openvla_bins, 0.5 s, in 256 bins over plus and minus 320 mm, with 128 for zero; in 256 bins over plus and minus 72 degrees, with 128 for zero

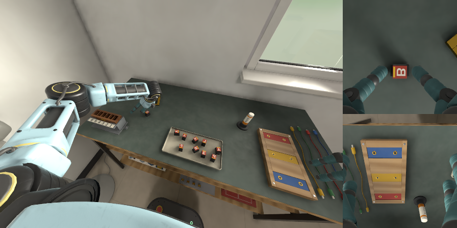R 440 156 276, 0 67 74, -95 -22 20, 112, tips 19 -66 131, 19 66 131, -19 66 131, -19 -66 131. L -172 -43 735, -39 32 86, 65 -56 51, 112, tips 19 92 115, 19 -92 115, -19 -24 131, -19 24 132. Base. Head 17 48. Camera 1362, 0 -67 -74

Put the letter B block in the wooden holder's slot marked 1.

128 128 128 128 128 128 255 128 128 128 128 128 128 128 128 128 128 128 128 127 129 129 111 143 114 255 128 128 128 128 128 128 128 128 128 128 128 128 128 128 128 128 128
